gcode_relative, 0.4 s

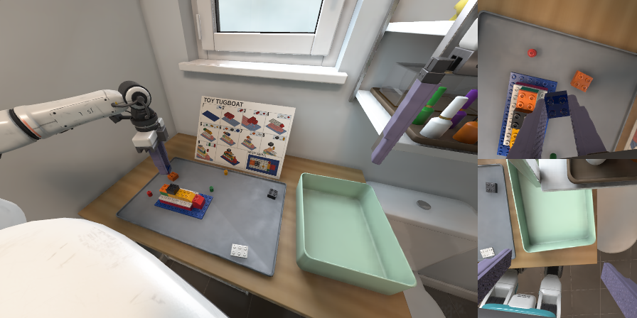R 426 -112 359, 0 0 -100, 0 -100 0, 128. L 365 498 117, 1 1 -100, 81 59 1, 30. Base. Head 31 40. Camera 143 44 515, 65 40 -64, 52 -85 0

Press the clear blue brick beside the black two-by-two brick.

T2 G91 G1 X-20.8 Y-79.5 Z-3.9 A0.2 B0.1 C-17.8 S18.5
